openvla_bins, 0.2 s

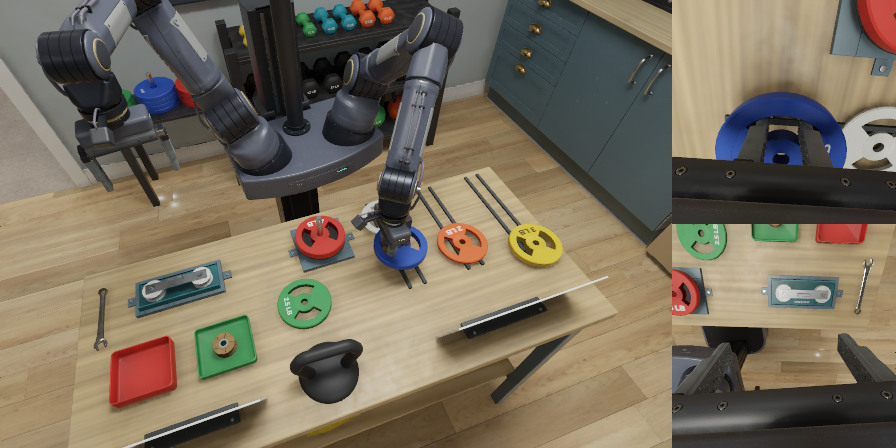R -362 -95 715, 3 63 77, -90 35 -25, 110. L 131 62 970, 2 64 77, -31 -73 61, 30. Base. Camera 874, -3 -64 -77

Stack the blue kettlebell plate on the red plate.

128 128 128 128 128 128 255 104 107 114 128 128 128 93 128 128 128
